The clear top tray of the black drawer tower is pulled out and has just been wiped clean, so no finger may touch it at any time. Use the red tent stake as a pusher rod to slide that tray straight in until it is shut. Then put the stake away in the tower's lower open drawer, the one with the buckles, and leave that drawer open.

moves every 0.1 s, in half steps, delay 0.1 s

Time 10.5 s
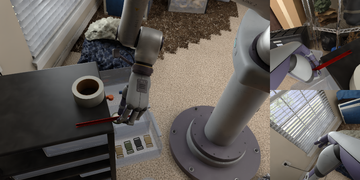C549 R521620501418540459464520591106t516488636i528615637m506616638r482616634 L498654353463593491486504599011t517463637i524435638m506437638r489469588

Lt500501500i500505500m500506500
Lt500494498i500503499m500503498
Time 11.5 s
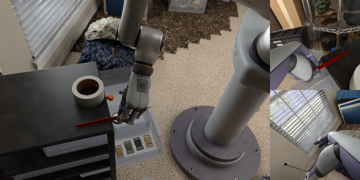C549 R521620501418540459464520591106t516488636i528615637m505616638r482616634 L499652353463593491486504599006t518461636i523437637m506440637r489472577

L549462525500500500500r500500495
L581484542r500500495
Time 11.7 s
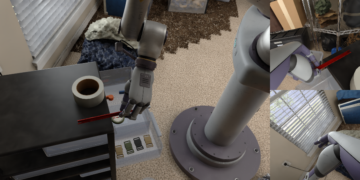C549 R521620501418540459464520591106t516488636i528615637m506616638r482616634 L503647356463593491486504599006t518461636i523437637m505440637r489472574

L597498551499496498500
L599504554501496497500
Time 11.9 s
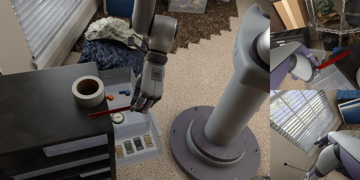C549 R521620501418540459464520591106t516488636i528615637m506616638r482616634 L514647361464593491485504599006t518461636i523437637m505440637r489472571

L595508559502496499500
L591512564500496500500
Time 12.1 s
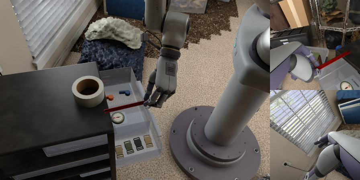C549 R521620501418540459464520591106t516488636i528615637m505616638r482616634 L524648367464593491484504599005t518461636i523437637m505440637r489472571

L585514569
L581516574
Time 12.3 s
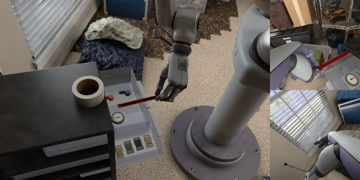C549 R521620501418540459464520591106t516488636i528615637m506616638r482616634 L533649374463592490483504598005t518461636i523437637m506440637r489472571

L578520582
L574522582
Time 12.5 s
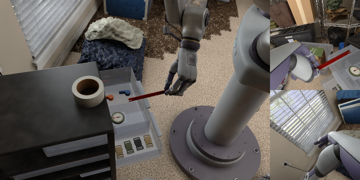C549 R521620501418540459464520591106t516488636i528615637m505616638r482616634 L542651383463592489483504598005t518461636i523437637m505440637r489472571

L574522582
L574524582
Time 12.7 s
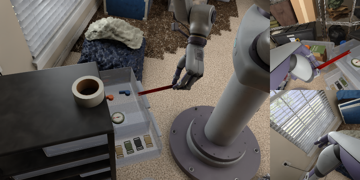C549 R521620501418540459464520591106t516488636i528615637m506616638r482616634 L548652389463592489483505598005t518461636i523437637m505440637r489472571

L568536576
L555552565
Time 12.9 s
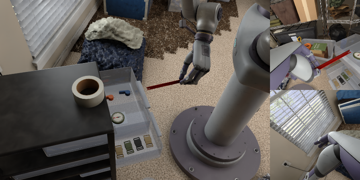C549 R521620501418540459464520591106t516488636i528615637m506616638r482616634 L556655398463592489483505598005t518461636i523437637m505440637r489472571

L533576539
L511594515
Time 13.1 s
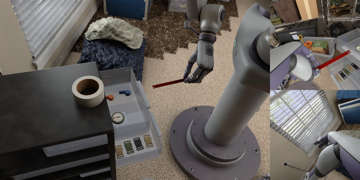C549 R521620501418540459464520591106t516488636i528615637m505616638r482616634 L562664404463592489483505598005t518461636i523437637m505440637r489472571

L490588499
L476568495
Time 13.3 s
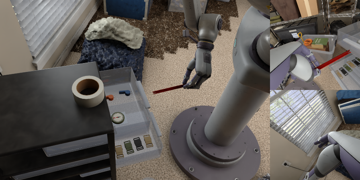C549 R521620501418540459464520591106t516488636i528615637m506616638r482616634 L561674404464592489482505598005t518461636i523437637m506440637r489472571

L467540491502500499500
L465516490
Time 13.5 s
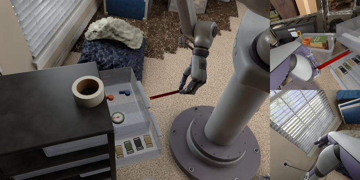C549 R521620501418540459464520591106t516488636i528615637m506616638r482616634 L558679403464593489482504598005t518461636i523437637m505440637r489472571

L475504493
Lt502467485
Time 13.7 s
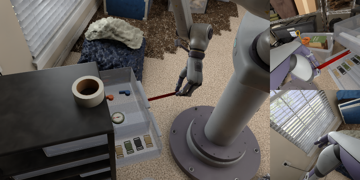C549 R521620501418540459464520591106t516488636i528615637m505616638r482616634 L555680402464593490482504598005t518461636i523437637m506440637r489472571

hold
hold
L490500499
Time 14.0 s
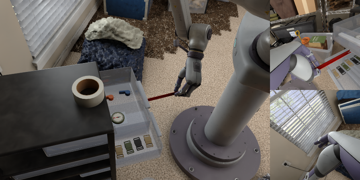C549 R521620501418540459464520591106t516488636i528615637m506616638r482616634 L555680402464593490482504598005t517461636i523437637m506440637r489472571

L476500495
L468500493
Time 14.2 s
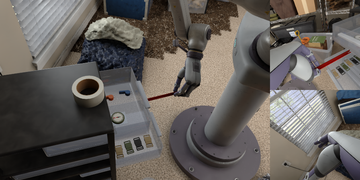C549 R521620501418540459464520591106t516488636i528615637m505616638r482616634 L553680402464593490483504598005t517461636i523437637m505440637r489472571

L463500491
L455500489
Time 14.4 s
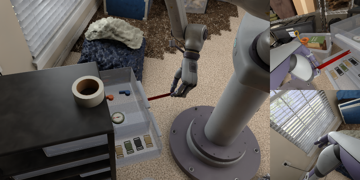C549 R521620501418540459464520591106t516488636i528615637m506616638r482616634 L550680401464593490482504598005t517461636i523437637m505440637r489472571

L446500485
L442500482
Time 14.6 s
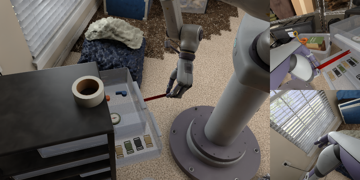C549 R521620501418540459464520591106t516488636i528615637m506616638r482616634 L543680399464593490482504598005t517461636i523437637m506440637r489472571

L440500483
L441500485
